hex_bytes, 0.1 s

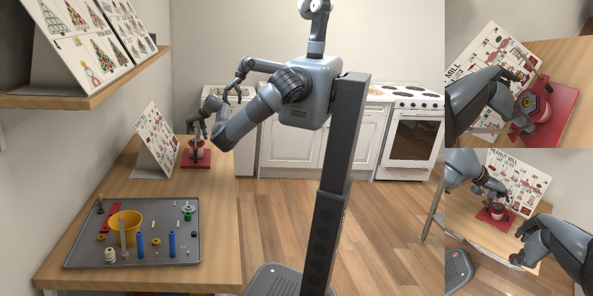R 78 467 1708, 21 94 -27, -98 21 -4, 40, tips 17 18 124, 26 75 125, 6 75 124, -15 75 121. L -118 594 1537, -2 100 1, 88 2 -48, 70, tips 17 13 122, 29 -103 125, 6 -44 75, -13 -40 66. Base. Camera 739, 1 40 92, 100 -3 0

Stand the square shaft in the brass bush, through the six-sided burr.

8008008008008008009598008008008008008008008008008008008008027F976980080080062C8007BD80E7F983E801800800800800800800800800800
